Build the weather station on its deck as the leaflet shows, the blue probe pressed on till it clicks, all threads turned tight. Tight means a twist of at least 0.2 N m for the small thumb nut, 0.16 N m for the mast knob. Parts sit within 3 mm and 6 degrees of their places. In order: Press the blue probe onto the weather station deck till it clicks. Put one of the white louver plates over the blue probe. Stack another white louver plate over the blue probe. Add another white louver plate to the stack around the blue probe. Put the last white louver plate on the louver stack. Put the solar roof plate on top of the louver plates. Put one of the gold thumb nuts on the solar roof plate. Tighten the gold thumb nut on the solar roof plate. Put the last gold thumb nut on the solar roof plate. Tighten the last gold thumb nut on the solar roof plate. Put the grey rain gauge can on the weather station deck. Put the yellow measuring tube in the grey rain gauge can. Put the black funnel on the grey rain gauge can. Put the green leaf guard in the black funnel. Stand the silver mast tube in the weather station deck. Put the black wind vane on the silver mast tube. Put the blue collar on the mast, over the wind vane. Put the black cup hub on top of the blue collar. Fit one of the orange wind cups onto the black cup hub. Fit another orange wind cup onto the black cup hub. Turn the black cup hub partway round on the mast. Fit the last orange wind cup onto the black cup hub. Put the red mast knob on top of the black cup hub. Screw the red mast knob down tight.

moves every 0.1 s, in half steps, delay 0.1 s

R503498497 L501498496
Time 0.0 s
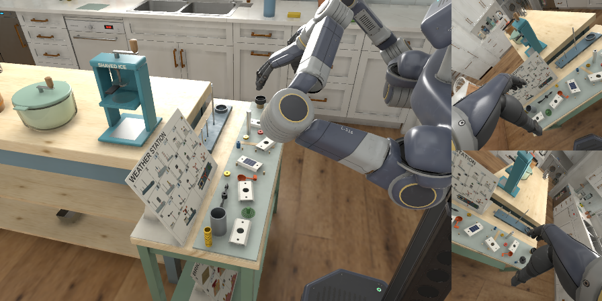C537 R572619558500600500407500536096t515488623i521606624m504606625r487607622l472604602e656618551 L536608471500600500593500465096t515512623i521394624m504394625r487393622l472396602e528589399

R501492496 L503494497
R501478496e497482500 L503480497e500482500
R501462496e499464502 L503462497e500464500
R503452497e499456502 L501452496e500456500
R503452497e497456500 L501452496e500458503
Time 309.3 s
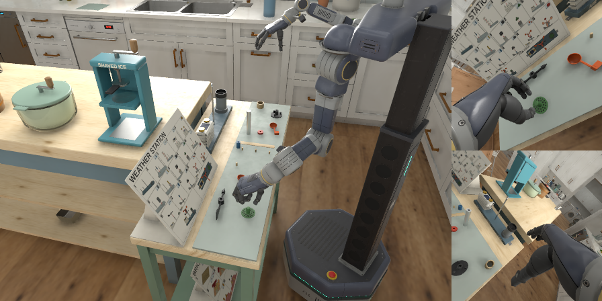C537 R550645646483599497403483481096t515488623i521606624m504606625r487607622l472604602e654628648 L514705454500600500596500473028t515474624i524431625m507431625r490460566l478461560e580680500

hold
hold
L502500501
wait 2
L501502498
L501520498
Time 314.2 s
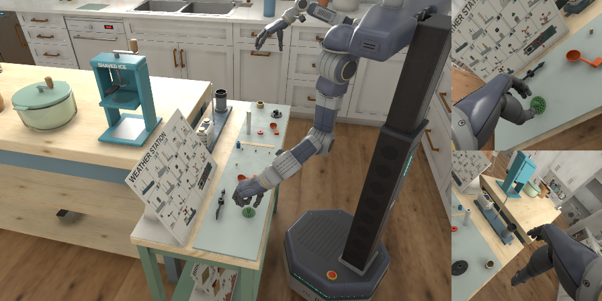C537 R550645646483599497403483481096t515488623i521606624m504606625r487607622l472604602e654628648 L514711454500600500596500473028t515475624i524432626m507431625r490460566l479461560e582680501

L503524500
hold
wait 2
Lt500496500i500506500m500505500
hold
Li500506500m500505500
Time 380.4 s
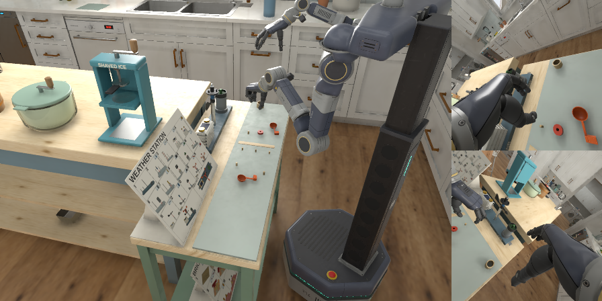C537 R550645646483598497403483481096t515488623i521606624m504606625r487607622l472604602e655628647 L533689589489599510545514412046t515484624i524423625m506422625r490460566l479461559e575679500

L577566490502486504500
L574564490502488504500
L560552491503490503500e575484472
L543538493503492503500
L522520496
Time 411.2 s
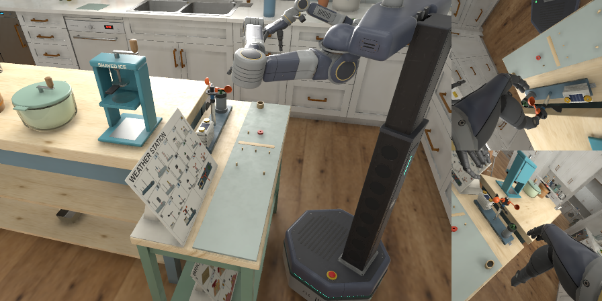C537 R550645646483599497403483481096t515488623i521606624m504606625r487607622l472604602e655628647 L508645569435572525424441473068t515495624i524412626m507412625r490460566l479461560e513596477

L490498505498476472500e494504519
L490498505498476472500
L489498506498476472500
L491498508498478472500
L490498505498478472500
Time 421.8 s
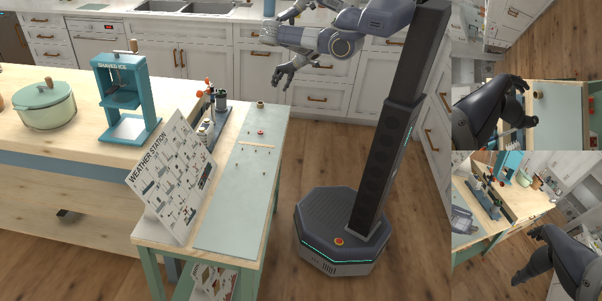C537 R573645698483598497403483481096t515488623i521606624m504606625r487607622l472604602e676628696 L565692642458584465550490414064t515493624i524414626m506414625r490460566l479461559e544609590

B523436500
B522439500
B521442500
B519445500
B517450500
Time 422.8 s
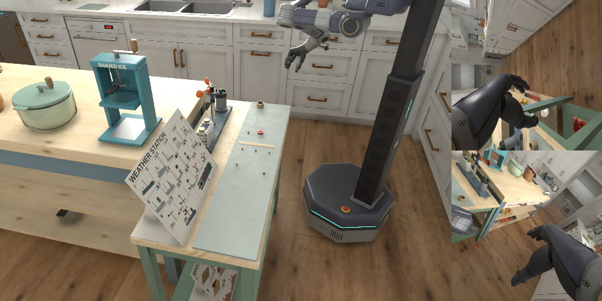C537 R597645752483598497403483481096t515488623i521606624m504606625r487607622l472604602e701628751 L590692695458583465550489414064t515493624i524414626m506414625r490460566l479461559e569609646

hold
B503497503
B508494507
B514489512
L502502507 B521484517
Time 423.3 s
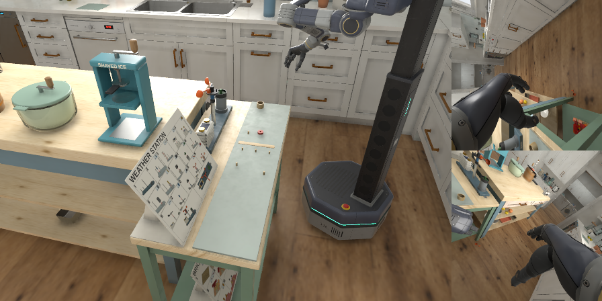C537 R596644754483598497404483480096t515488623i521606624m504606625r487607622l472604602e701628757 L589691697458584465552490415064t515493624i524414626m506414625r490460566l479461559e570609650

B527478522
B533474526
B538471530
B542468534
B546466538
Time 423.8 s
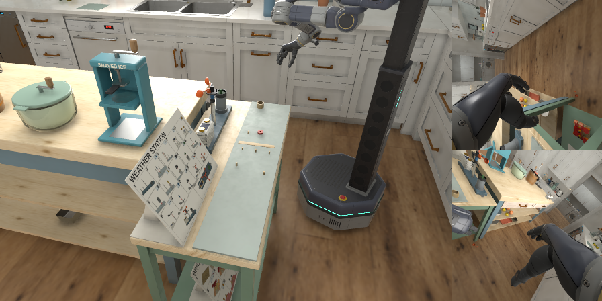C537 R581645768483598495406483471096t515488623i521606624m504606625r487607622l472604602e687628777 L580692711462584461560490420064t515493624i524414626m506414625r490460566l479461559e565609660

B549463540
B552461542
B554459544
B556459546
B557458546
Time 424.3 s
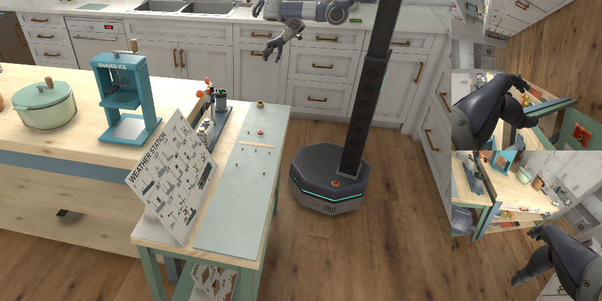C537 R554645784484598492412483456096t515488623i521606624m504606625r487607622l472604602e657628810 L561692728469584455572490431064t515493624i524414626m506414625r490460566l479461559e556609675

B557458545
B555459544
B553461544
B551462542
B548464539
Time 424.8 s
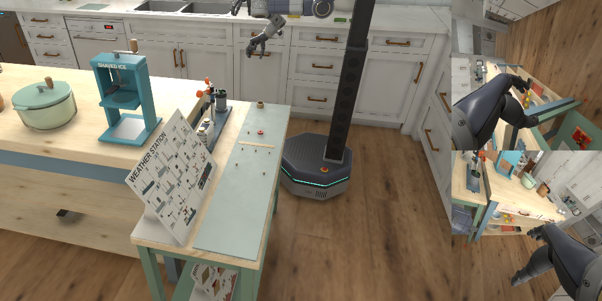C537 R521645797486598490421483442096t515488623i521606624m504606625r487607622l472604602e619628840 L539692742477584450582489444064t515493624i524414626m506414625r490460566l479461559e542609689

B545466536
B540469532
B535473528
B530478524
B524482520
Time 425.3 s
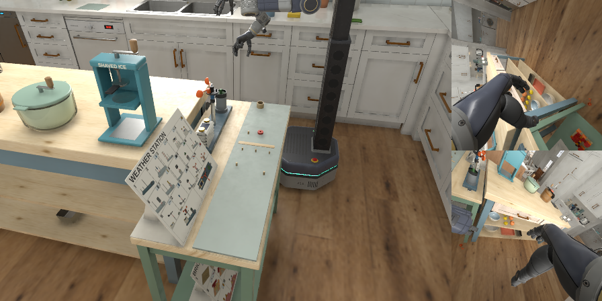C537 R496645803488598488429483432096t515488623i521606624m504606625r487607622l472604602e586628858 L520692751483584448589489455064t515493624i524414626m506414625r490460566l479461559e530609699

B518486515
B512490510
B506495505
hold
hold
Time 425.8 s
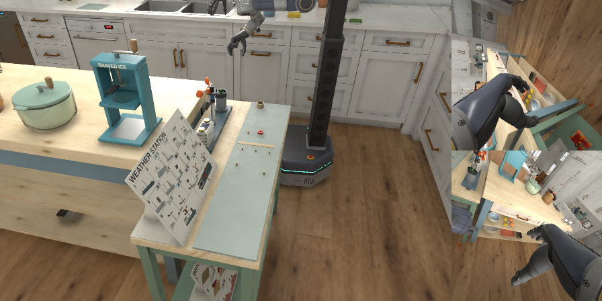C537 R488645804488598488431483429096t515488623i521606624m504606625r487607622l472604602e573628864 L514692753486584447590489459064t515493624i524414626m506414625r490460566l479461559e525609702

hold
hold
hold
hold
hold
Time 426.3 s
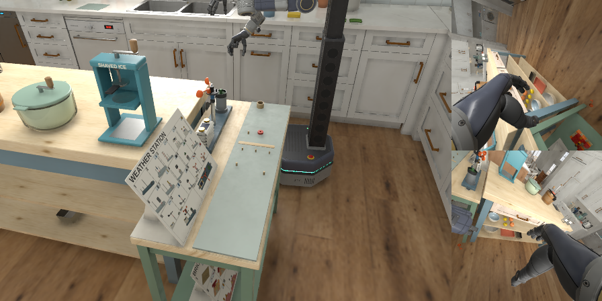C537 R488645803488598488431483429096t515488623i521606624m504606625r487607622l472604602e573628864 L514692753486584447590489459064t515493624i524414626m506414625r490460566l479461559e525609702

hold
hold
R503500497 L501502498
R501506498e497508497 L501506498e500508500
R501514498e497514497 L501512498e500514500
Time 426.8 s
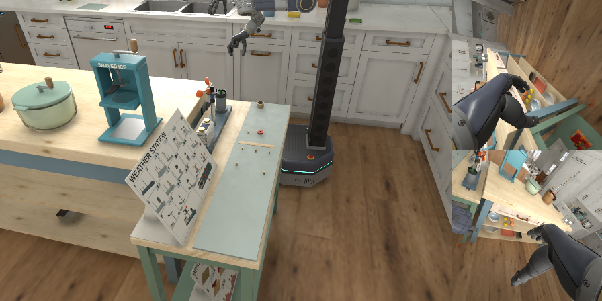C537 R488645803488598488431483429096t515488623i521606624m504606625r487607622l472604602e573628864 L514692753485584447590490459064t515493624i524414626m506414625r490460566l479461559e525609702

R501520498e497520497 L501518498e500520500
R501524498e497526497 L501526498e500528500
R503530497e498534499 L501532498e500534500
R503536497e498538499 L501538498e500538500
R503544500e498542499 L501542498e500542500
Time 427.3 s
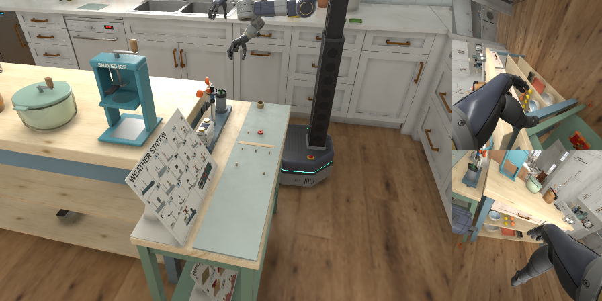C537 R488652803488598488431483429096t515488623i521606624m504606625r487607622l472604602e573635864 L514700753486584447590489459064t515493624i524414626m506414625r490460566l479461559e525615702

R503548500e500546497 L503548500e500548500
R501542498e498542499 L503542500e500544500
R503540497e498540499 L503542497e500542500
R503540497e498540499 L503540497e500540500
R501538498e497540497 L501538498e500540500
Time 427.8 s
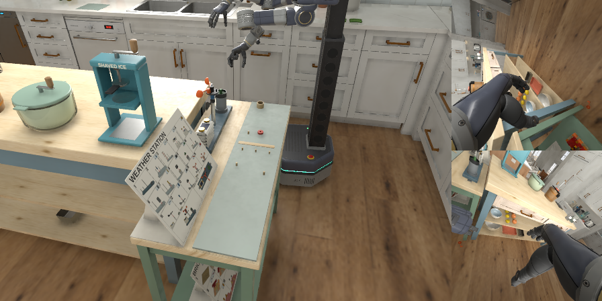C537 R488665803488598488431483429096t515488623i521606624m504606625r487607622l472604602e574647864 L514712753486584447590489459064t515493624i524414626m506414625r490460566l479461559e525627702

R501536498e497540497 L501538498e500540500
R501534498e497538497 L501536498e500540500
R504534498e498536499 L503534500e500538500
R504534498e498536499 L503534500e500536500
R501536498e498536499 L501536498e500536500
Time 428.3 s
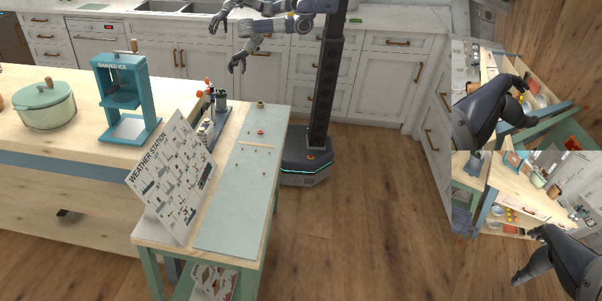C537 R488675803488598488431483429096t515488623i521606624m504606625r487607622l472604602e574657864 L514722753486584447590489459064t515493624i524414626m506414625r490460566l479461559e525638702

R501536498e496536499 L501536498e500538500
R501538498e498540499 L501540498e500542500
R501538498e498540499 L501540498e500542500
R501538498e498540499 L501538498e500540500
R503538497e498540499 L501536498e500538500
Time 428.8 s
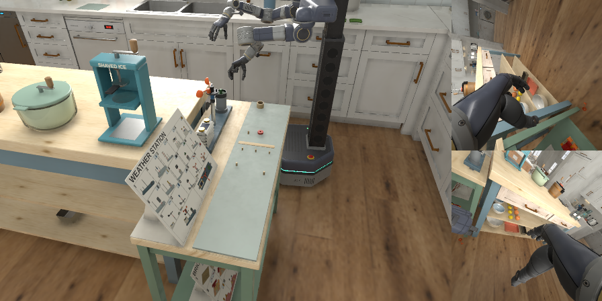C537 R488686803488598488431483429096t515488623i521606624m504606625r487607622l472604602e574668864 L514733753486584447590489459064t515493624i524414626m506414625r490460566l479461559e525649702

R503536497e498538499 L501536498e500538500
R501536498e498538499 L501538498e500540500
R503538500e498540499 L501538498e500540500
R503538500e498540499 L501538498e500540500
R501536498e498538499 L503538500e500540500
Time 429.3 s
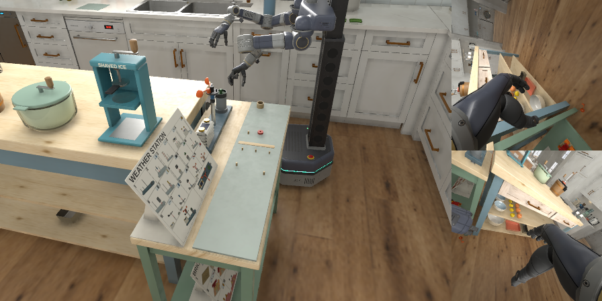C537 R488697803488598488431483429096t515488623i521606624m504606625r487607622l472604602e574679864 L514744753485584447590489459064t515493624i524414626m506414625r490460566l479461559e525659702

R501534498e496536499 L503534500e500538500
R501538498e497540497 L501538498e500540500
R501538498e498540499 L501540498e500540500
R503538497e498538499 L501538498e500540500
R501536498e498538499 L501536498e500538500
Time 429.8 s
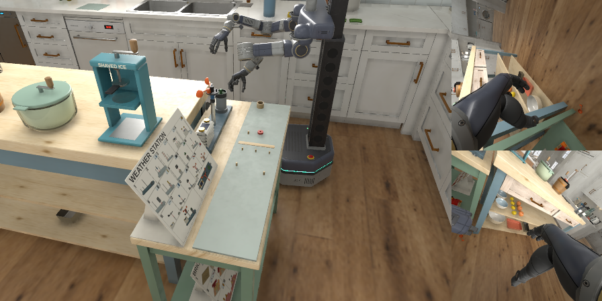C537 R488708803488598488431483429096t515488623i521606624m504606625r487607622l472604602e573689864 L514755753486584447590489459064t515493624i524414626m506414625r490460566l479461559e525670702

R503536500e498538499 L501536498e500538500
R501538498e498540499 L501538498e500540500
R501538498e498540499 L501538498e500540500
R501538498e498540499 L501538498e500540500
R501538498e498540499 L501538498e500540500
